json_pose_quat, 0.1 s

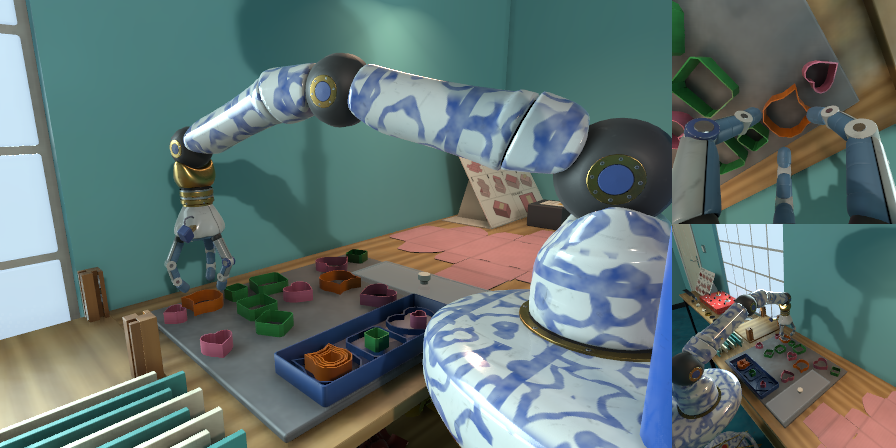R 658 227 66, 0 0 -100, 90 43 0, 59, tips 0 -37 146, 33 19 147, -33 19 147. Base. Camera -122 499 354, 78 -59 -23, -61 -79 -3
{"arm": {"position": [0.658, 0.227, 0.066], "rotation": [0.001, 0.535, 0.845, -0.001], "gripper": 0.059, "thumb": [0.000, -0.037, 0.146], "index": [0.033, 0.019, 0.147], "middle": [-0.033, 0.019, 0.147]}, "base": [0.000, 0.000, 0.000]}

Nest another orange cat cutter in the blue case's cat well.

{"arm": {"position": [0.658, 0.227, 0.064], "gripper": 0.062, "thumb": [0.000, -0.040, 0.147], "index": [0.035, 0.020, 0.147], "middle": [-0.035, 0.020, 0.147]}}
